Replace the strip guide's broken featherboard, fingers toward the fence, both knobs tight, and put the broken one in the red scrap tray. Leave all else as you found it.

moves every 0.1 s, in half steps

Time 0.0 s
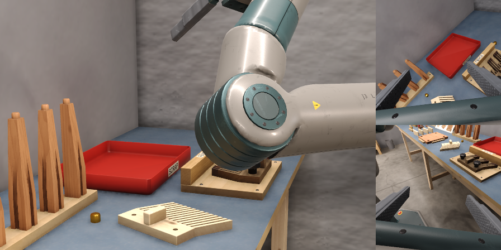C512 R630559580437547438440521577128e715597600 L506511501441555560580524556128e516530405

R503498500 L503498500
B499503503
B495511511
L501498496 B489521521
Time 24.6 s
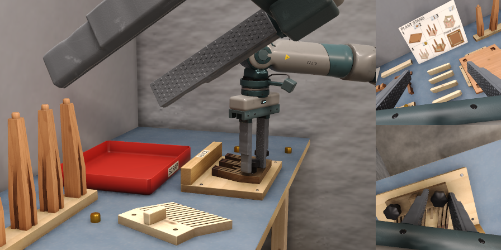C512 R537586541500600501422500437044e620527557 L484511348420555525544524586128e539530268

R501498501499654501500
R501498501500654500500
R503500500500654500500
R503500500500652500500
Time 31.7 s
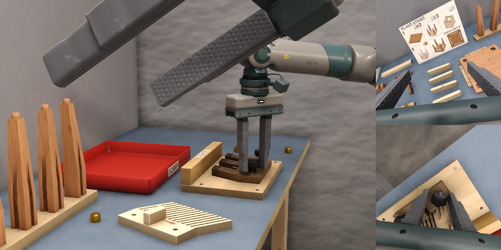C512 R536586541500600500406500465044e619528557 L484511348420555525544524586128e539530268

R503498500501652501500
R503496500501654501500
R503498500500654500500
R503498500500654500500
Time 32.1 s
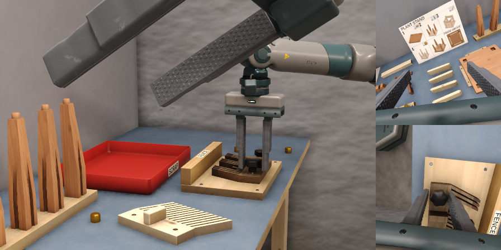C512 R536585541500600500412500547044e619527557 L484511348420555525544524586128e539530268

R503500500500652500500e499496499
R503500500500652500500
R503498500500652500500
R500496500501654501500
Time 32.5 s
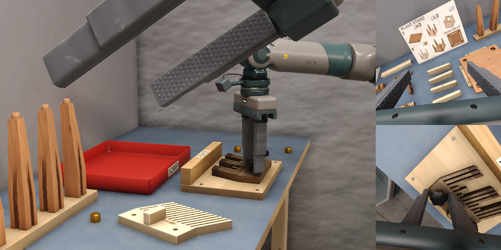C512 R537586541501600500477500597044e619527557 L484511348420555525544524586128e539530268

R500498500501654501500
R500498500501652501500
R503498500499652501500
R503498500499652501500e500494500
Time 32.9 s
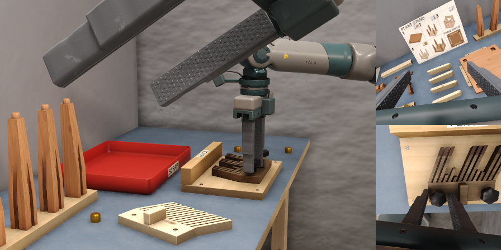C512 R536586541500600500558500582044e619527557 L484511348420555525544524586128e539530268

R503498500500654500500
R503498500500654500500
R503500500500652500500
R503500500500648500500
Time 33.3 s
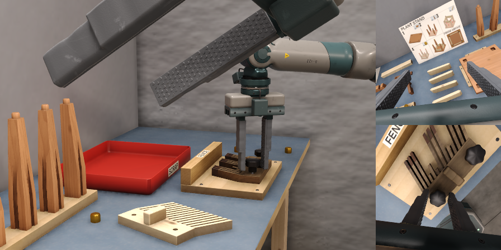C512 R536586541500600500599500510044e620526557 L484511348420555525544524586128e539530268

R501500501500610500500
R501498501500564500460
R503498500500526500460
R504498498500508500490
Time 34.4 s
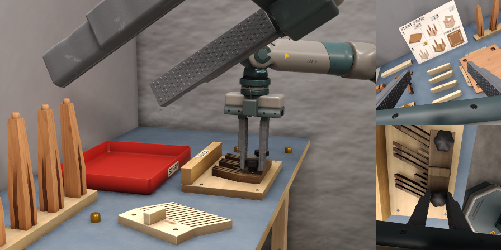C512 R536586541499600500593500463032e620526557 L484511348420555525544524586128e539530268

R504498498500406500500
R504496498500368500500
R504496498500354500500e494496497
R506496500500348500500
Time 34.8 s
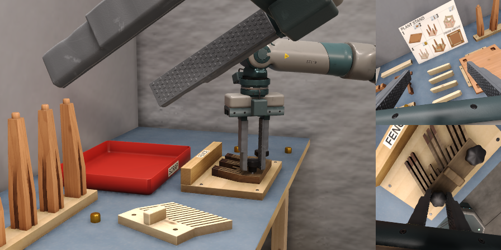C512 R536586541500600500595501530032e620526557 L484511348420555525544524586128e539530268

R506496500500346500500
R506496500500346500500
R506496500500346500500
R506496500500346500500
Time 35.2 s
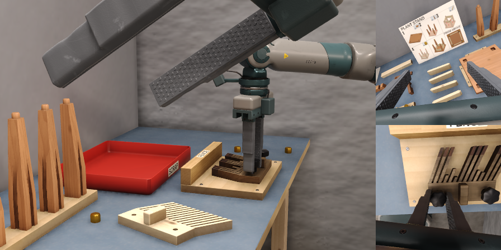C512 R536586541500600499540501592032e620526557 L484511348420555525544524586128e539530268

R506494500500346500500
R506494500500346500500
R506494500500346500500e499498499
R504494501501346501500
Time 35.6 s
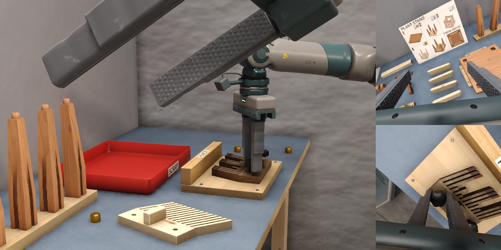C512 R536586541500600499458501591032e619527557 L484511348420555525544524586128e539530268

R504494501501346501500
R506494503501346501500
R506494503501346501500
R506492503500344500500
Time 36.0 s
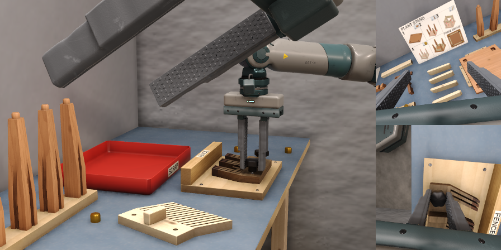C512 R536586541501600500404501528032e619527557 L484511348420555525544524586128e539530268

R504492501500346500500
R504492501500346500500e503496500
R504492501499346501500
R504492501499346501500
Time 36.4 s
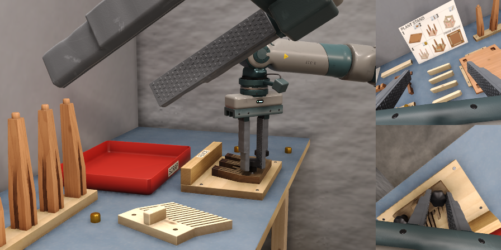C512 R536585541500600500416501446032e619527557 L484511348420555525544524586128e539530268

R504492501499346501500
R503494503500352500500
R503498503500390500500
R501498501501436499500
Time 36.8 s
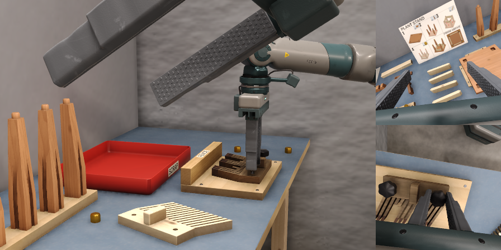C512 R536585541500600500474500403032e619528557 L484511348420555525544524586128e539530268

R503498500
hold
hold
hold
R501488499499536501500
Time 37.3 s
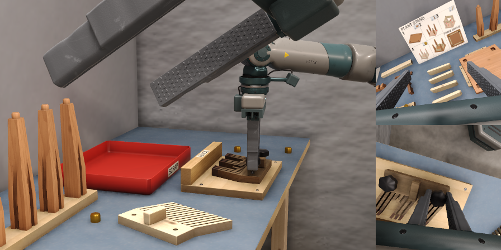C512 R536585541500600500481500402032e619528557 L484511348420555525544524586128e539530268

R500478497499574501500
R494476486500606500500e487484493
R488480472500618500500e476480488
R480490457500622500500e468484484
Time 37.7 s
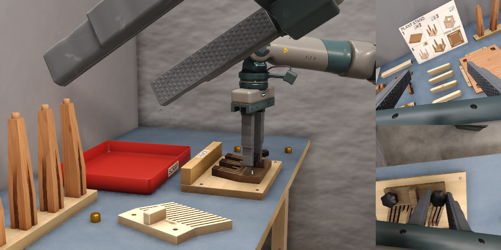C512 R535582540500600500438500422033e618525556 L484511348420555525544524586128e539530268

R476498450500622500500e463498482
R474506446500622500500e461502480
R476512450500622500500
R483530462499618501490
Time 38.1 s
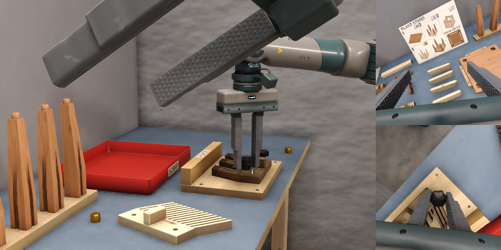C512 R531582531501600500402501478032e612525553 L484511348420555525544524586128e539530268

R491546478499608501490
R497550489499580501490
R498542496500550500500
R501526499
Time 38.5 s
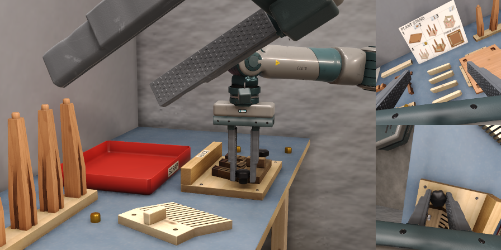C512 R529589528500600500404500527032e610529553 L484511348420555525544524586128e539530268

R503512500501510501516
hold
hold
R503500500500500500500
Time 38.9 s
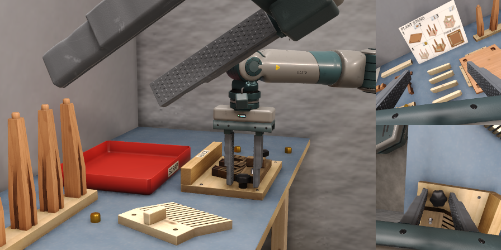C512 R529591528500600500405500532048e611529553 L484511348420555525544524586128e539530268

hold
hold
hold
R501470501500526500500
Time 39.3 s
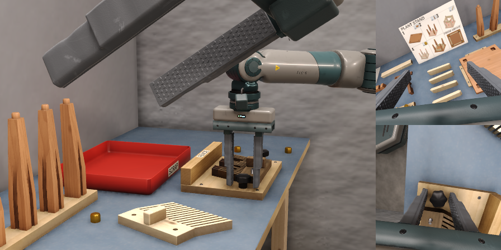C512 R529591528500600500405500532048e610530553 L484511348420555525544524586128e539530268

R503442503500556500500
R503416506500590500500
R509410511500614500500
R512424522500628500500
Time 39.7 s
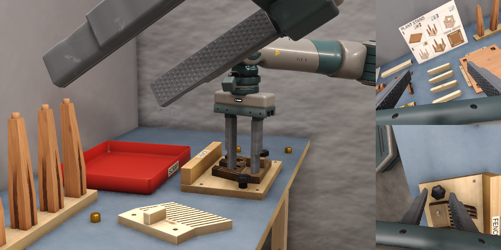C512 R529581529501600500425500566048e610524552 L484511348420555525544524586128e539530268

R515446533500634500500e517466505
R520468543500634500500
R523484549500634500503
R525492553500636500500
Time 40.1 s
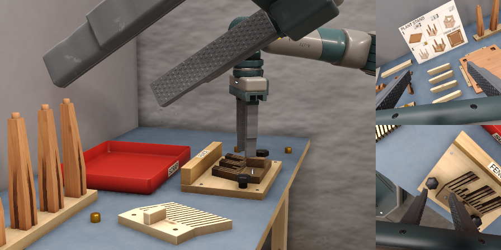C512 R532574535501600500490500599051e614520554 L484511348420555525544524586128e539530268

R525498553500636500500
R523500554500636500500
R525500556501636501500
R525498556501636501500
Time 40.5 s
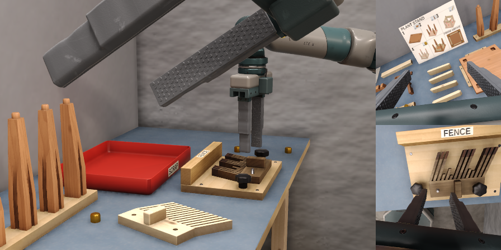C512 R535574543500600499561500579051e619520556 L484511348420555525544524586128e539530268

R525498556500636500503e526492510
R525498556500636500500
R523498554500636500500
R525498556500636500500
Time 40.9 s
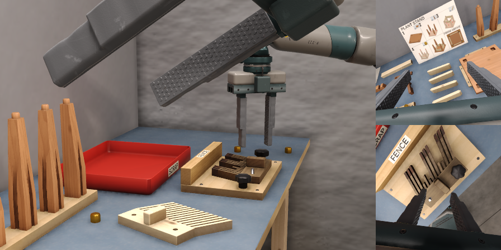C512 R539574552500600499599500516054e623518558 L484511348420555525544524586128e539530268

R525500556500634500500
R525500556500634500500
R523500554501634499500
R523500552501632499500
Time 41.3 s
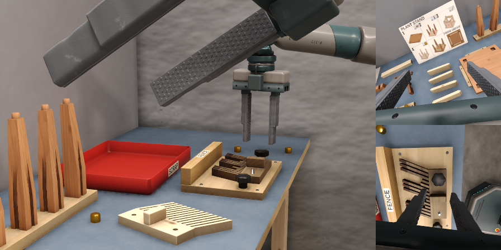C512 R542574561500600500583500444054e627518559 L484511348420555525544524586128e539530268

R522498547500620500500
R517498535500586500500
hold
hold
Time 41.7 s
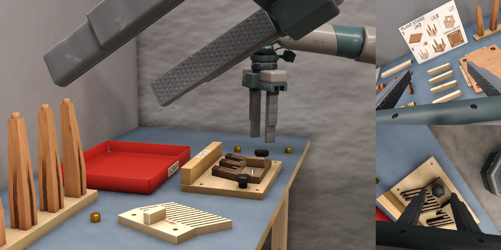C512 R545574567500600500542500409054e629519560 L484511348420555525544524586128e539530268

hold
hold
hold
R503516500500480500497
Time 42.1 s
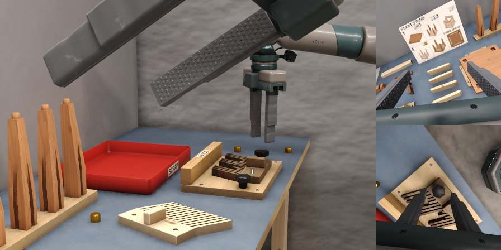C512 R545574568500600500541500409054e629518560 L484511348420555525544524586128e539530268

R503534500500460500500
R504548498500458500497
R503554500501468501500e504522504
R503550500e500516503
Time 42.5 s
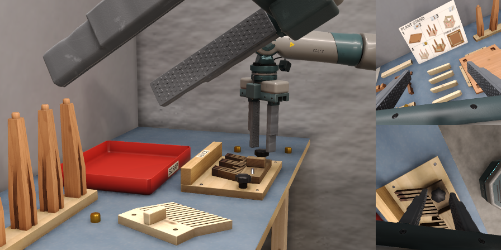C512 R545582568500600500558500419050e630522561 L484511348420555525544524586128e539530268

R501546499e499516501
R501530499500498500500
R503514500500500500460
R503504500500500500460
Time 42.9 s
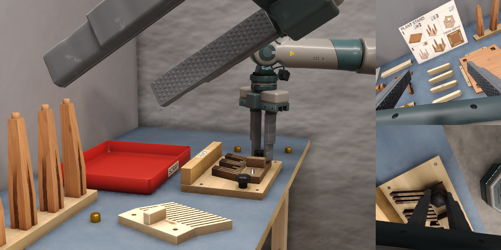C512 R545586567500600500560500420032e630523561 L484511348420555525544524586128e539530268

R503500500500500500490
R503500500500500500490
R503500500500500500490
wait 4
R503500500500452500500
R503500500500406500500
R503500500500366500500
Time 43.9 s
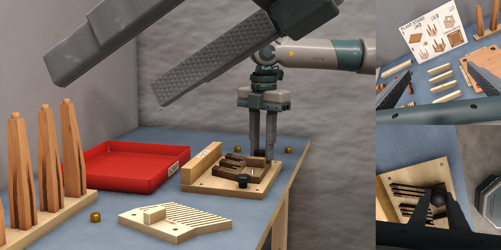C512 R545586568500600500580500440032e630524561 L484511348420555525544524586128e539530268

R503500500500354500500
R504500498500348500500
R504500498500346500500
R504500498500346500500
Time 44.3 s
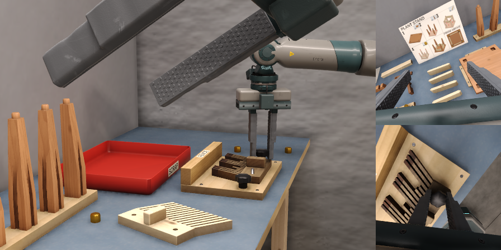C512 R545586568500600500598500520032e630525561 L484511348420555525544524586128e539530268

R504500498500346500500e493500499
R507500498500346500500
R507500498500346500500
R507500498500346500500
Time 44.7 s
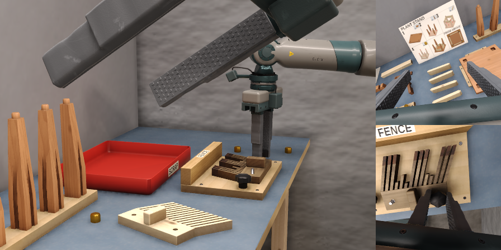C512 R545586567500600500550500587032e630525561 L484511348420555525544524586128e539530268

R507500498500346500500
R507500501500346500500
R507500501501346499500
R507500501501346499500e499500499
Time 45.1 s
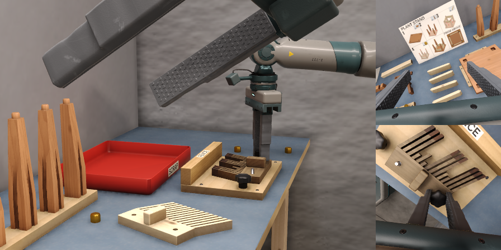C512 R545586567500600500467500594032e630526561 L484511348420555525544524586128e539530268

R507500501501346499500
R509500503501346499500
R507500504501348499500
R507500504500348500500
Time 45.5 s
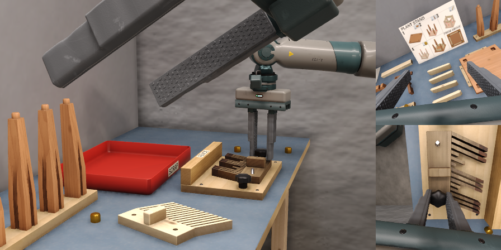C512 R545586567500600500407500537032e630526561 L484511348420555525544524586128e539530268

R507500504500346500500
R506500505500346500500
R504500504501346501500e500498500
R504500504501346501500
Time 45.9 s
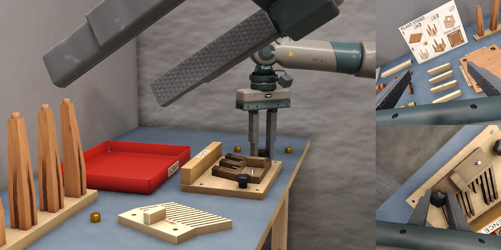C512 R545586567500600500411500455032e630526561 L484511348420555525544524586128e539530268

R504500504501346501500
R504500504500350500500
R504500504500386500500
R503500503500432500512
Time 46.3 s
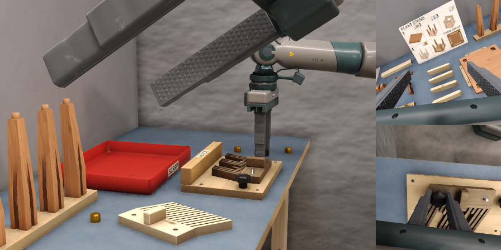C512 R545586567500600500466500406032e630526561 L484511348420555525544524586128e539530268

hold
hold
hold
hold
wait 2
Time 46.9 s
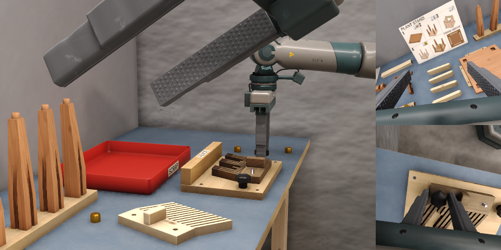C512 R545586567500600500473500404044e630526561 L484511348420555525544524586128e539530268

R503498500501546501500
R503498500500594503500
R503498500500632503500
R501498501499646501500e496496499
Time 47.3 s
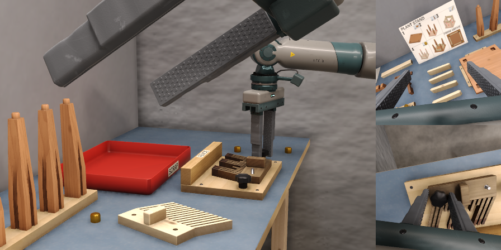C512 R545586567500600501431500428044e630527561 L484511348420555525544524586128e539530268

R501500501500652500500
R501498501500652500500
R503500500500654500500
R503498500500654500500
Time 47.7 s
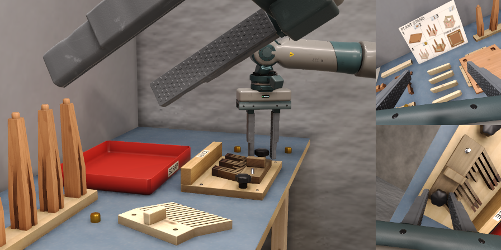C512 R545586568500600501400500504044e630526561 L484511348420555525544524586128e539530268

R503498500500654500500
R501498499500654500500e494494497
R501498499500654500500
R501498499500652500500
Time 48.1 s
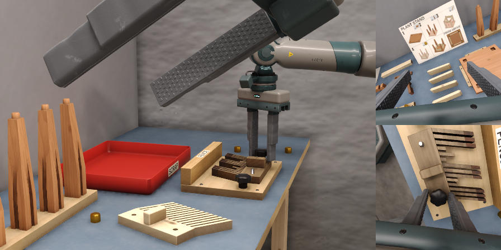C512 R545587567501600500437501578044e629525561 L484511348420555525544524586128e539530268

R503498500501652501500
R503498500501654501500
R503498500501654501500
R503498500501654501500
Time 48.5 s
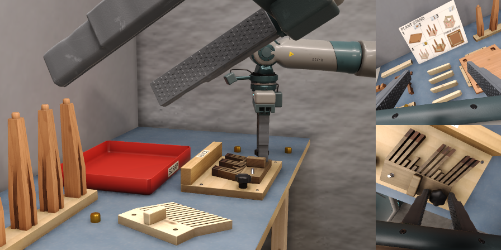C512 R545586567501600500517500598044e630525561 L484511348420555525544524586128e539530268

R501498499500654500500e499496499
R501498499500654500500
R501498499500654500500
R503500500501652501500
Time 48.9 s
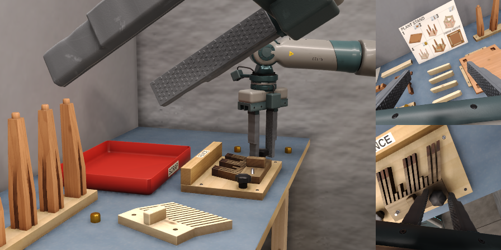C512 R545586567501600500586500552044e630525561 L484511348420555525544524586128e539530268

R503500500501652501500
R501498501500654500500
R501498501500654500500e494494497
R501498501500654500500
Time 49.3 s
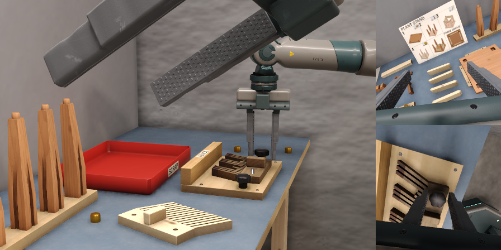C512 R545587568500600500595500470044e630525561 L484511348420555525544524586128e539530268

R503498500500650500500
R504498498500616500500
R503498500500570500460
R503498500500530500460
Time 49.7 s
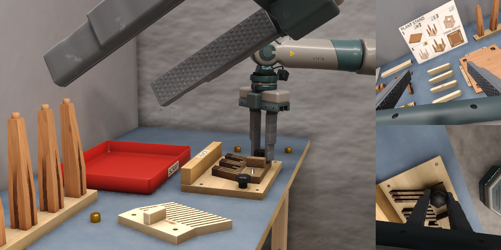C512 R545586568500600500561500421033e630524561 L484511348420555525544524586128e539530268

R501498499500510500464
hold
hold
hold
R503498500500452500500
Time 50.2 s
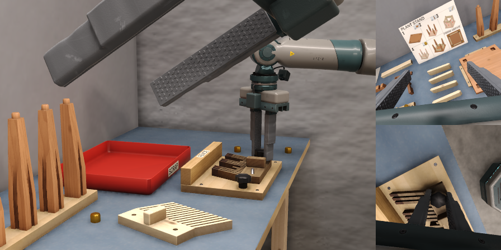C512 R545586568500600500560500420032e630524561 L484511348420555525544524586128e539530268

R503498500500404500500
R503498500500366500500
R501498499500352500500
R503498497500348500500e496498499
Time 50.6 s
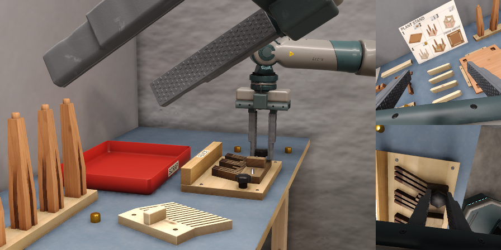C512 R545586568500600500597500477032e630525561 L484511348420555525544524586128e539530268

R503498497500346500500
R504498498500346500500
R506498497500346500500
R506498497500346500500
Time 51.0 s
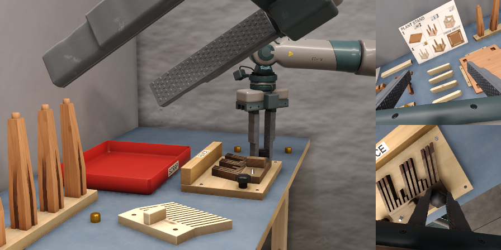C512 R545586568500600500581500558032e630524561 L484511348420555525544524586128e539530268

R507498498500346500500
R507498498499344499500
R507498498499344499500
R508498500499346499500
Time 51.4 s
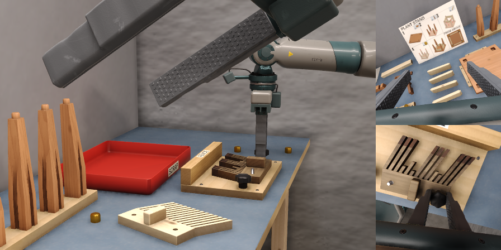C512 R544586567500600500509500600032e630525561 L484511348420555525544524586128e539530268

R508498500499346499500e499496499
R507498501500346500500
R509498503500346500500
R509498503500346500500
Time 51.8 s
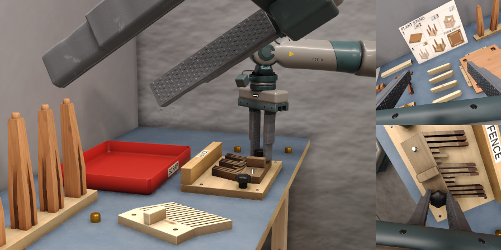C512 R544586567500600500431500572032e630525561 L484511348420555525544524586128e539530268

R507498504501346499500
R507498504501346499500
R507498504501346499500
R506498505501346499500
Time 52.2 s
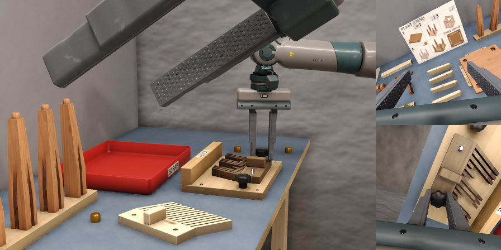C512 R545586567500600500400500495032e630526561 L484511348420555525544524586128e539530268

R506498505501346499500
R506498505500346500500
R504498504500346500500e496496499
R503498506500350500500
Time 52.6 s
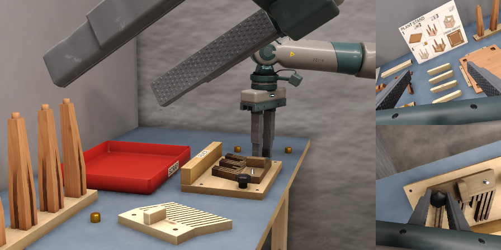C512 R545586567500600500438500422032e630527561 L484511348420555525544524586128e539530268

R503498506500384500500
R502498504501430501512
hold
hold
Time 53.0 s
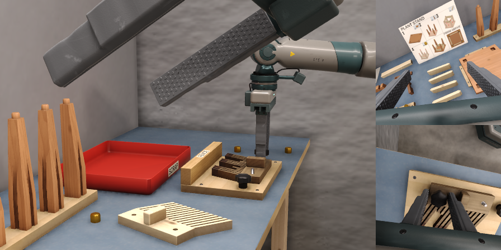C512 R545586568499600500474500404044e630526561 L484511348420555525544524586128e539530268

R503498500500498500500
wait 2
R503498500500548500500
R503498500500596500500
R503498500500634500500
